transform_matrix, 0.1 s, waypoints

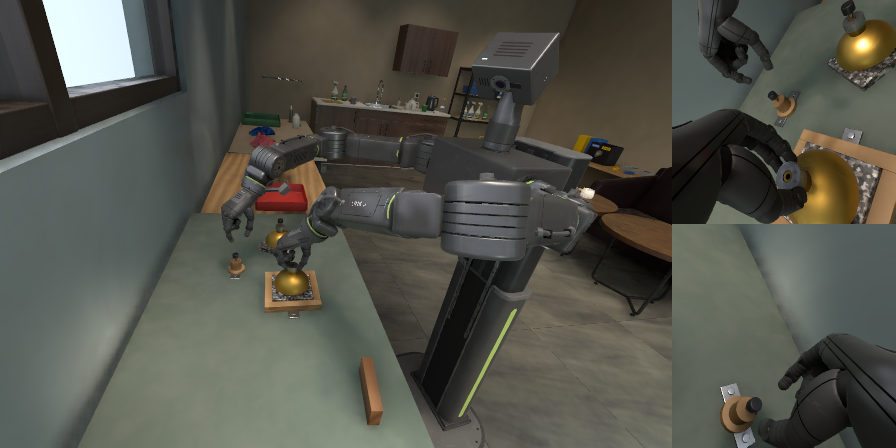R 636 -137 102, 0 1 -100, 87 50 1, 19, tips 12 18 104, 12 61 105, 5 36 63, -8 34 56, -18 33 50. L 518 -15 85, -2 2 -100, -80 60 2, 20, tips 13 -24 104, 20 -56 105, 5 -57 105, -8 -34 51, -18 -33 46. Base. Camera 645 559 512, -32 -83 -46, -95 30 11
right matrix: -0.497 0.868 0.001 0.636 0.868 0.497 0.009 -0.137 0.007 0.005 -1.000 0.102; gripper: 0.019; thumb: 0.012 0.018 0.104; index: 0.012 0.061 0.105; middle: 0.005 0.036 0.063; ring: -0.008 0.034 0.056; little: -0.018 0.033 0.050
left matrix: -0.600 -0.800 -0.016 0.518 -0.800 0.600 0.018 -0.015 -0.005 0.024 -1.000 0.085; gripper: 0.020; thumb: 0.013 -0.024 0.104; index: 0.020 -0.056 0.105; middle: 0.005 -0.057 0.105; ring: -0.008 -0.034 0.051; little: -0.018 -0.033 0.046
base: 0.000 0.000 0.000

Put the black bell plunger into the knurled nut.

right thumb: 0.012 0.017 0.104; little: -0.018 0.033 0.051
left matrix: -0.979 -0.205 0.005 0.519 -0.205 0.979 0.008 -0.016 -0.006 0.007 -1.000 0.086; gripper: 0.006; thumb: 0.013 -0.036 0.101; index: 0.019 -0.049 0.104; middle: 0.005 -0.049 0.102; ring: -0.008 -0.034 0.048; little: -0.018 -0.033 0.043
base: 0.000 -0.001 0.000
